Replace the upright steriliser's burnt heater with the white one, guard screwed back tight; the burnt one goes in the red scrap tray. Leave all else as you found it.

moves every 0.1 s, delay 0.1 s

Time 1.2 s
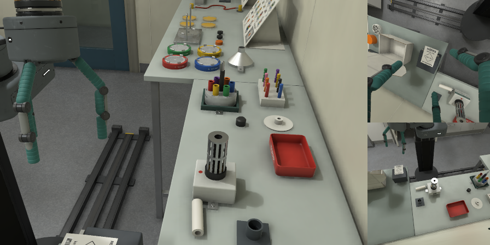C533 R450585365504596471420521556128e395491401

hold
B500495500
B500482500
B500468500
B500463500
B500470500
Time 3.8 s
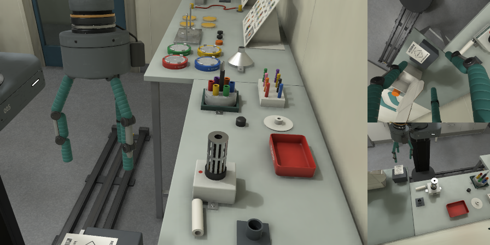C533 R470591369502598480535518592107e414492390

R526507524504544491500
R526507523504544492493
R526507523504545492500e525506506
R526507523504545493493
R526508523504545493500
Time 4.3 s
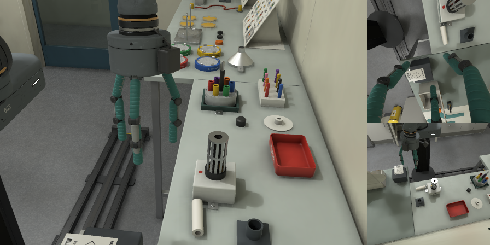C533 R485595382501599485594504533096e430494395

R527508524504545494494
R527507524504545495500
R526507523503544495494
R526507523503545495500
R526507524503545496494
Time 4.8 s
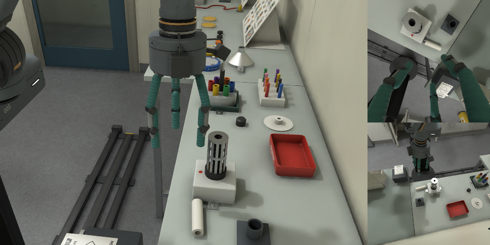C533 R499600395500600491586495450082e445499401

R526508524503545497500
R526508523503545497494
R526507523503545497500
R525507522503544498496
R522506519502537499500
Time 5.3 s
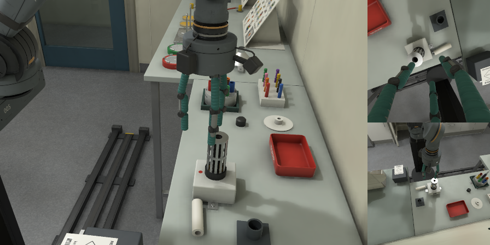C533 R514604408500600498517498401072e458505408

R517505515502528499500
R509503509501517499500
hold
hold
R502508500e504502503
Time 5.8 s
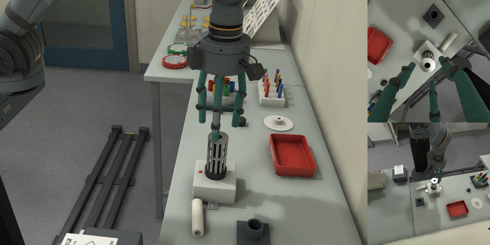C533 R520605413500600500481500402070e465509412

R504518500500499500497e509505506
R503526501e512507508
R502530500500500500496e512508508
R500527500e511508507
R500520500e507506505
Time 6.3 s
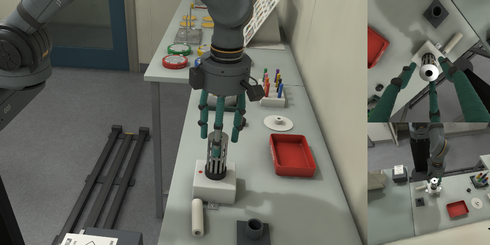C533 R521617413499600500481500402066e470512415

R500511499e503503503
hold
hold
R500500500500500500468
hold
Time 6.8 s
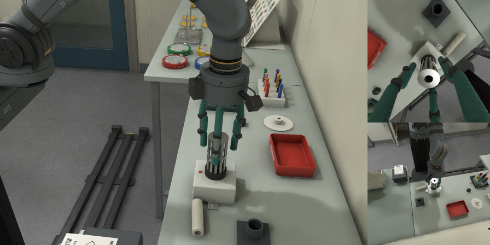C533 R521621413500600500482500402066e472514416

R500500500
hold
hold
hold
hold
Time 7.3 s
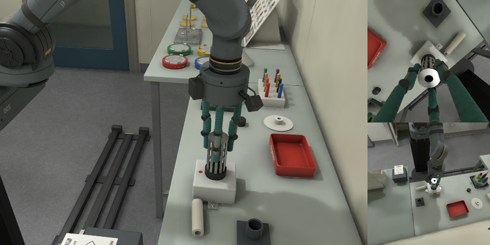C533 R521622413500600500482500402045e472514416

hold
hold
hold
R500500499500476500500
R500500499500451500500
R500500499500441500500
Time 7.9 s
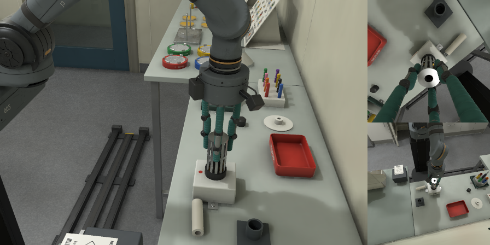C533 R521621413500600500495500400044e472514416

R500500499500440500500
R500500499500440500500
R500500499500441500500
R500500499500442500500
R500500499500441500500
